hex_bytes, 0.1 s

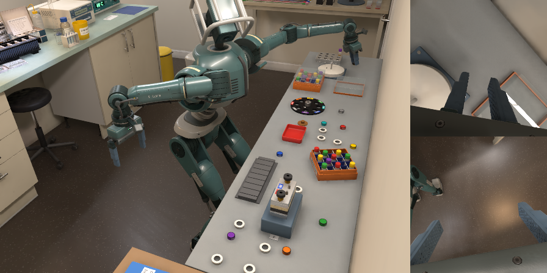R -286 723 1016, 0 100 0, -58 0 -82, 110. L 761 808 1899, 31 95 6, 17 0 -99, 29. Base. Camera 915, -3 55 84, 100 5 0

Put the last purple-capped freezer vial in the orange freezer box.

800800800800800800000800800800800800800BC780081C807
